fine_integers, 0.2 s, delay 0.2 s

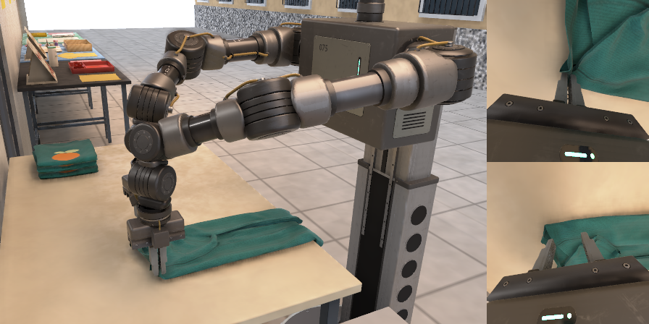R 601 -69 68, -3 2 -100, -99 -15 3, 50. L 630 75 24, 0 0 -100, -100 3 0, 4. Base. Camera 825 864 583, -42 -83 -36, -90 44 1
60080,-6921,6759,23763,-20496,-613,5008,62955,7462,2444,21876,-22499,-11,419,0,0,0

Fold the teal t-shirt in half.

64232,-7190,6022,21750,-22270,-555,5008,62955,7481,2425,21870,-22499,-7,0,-5,0,0
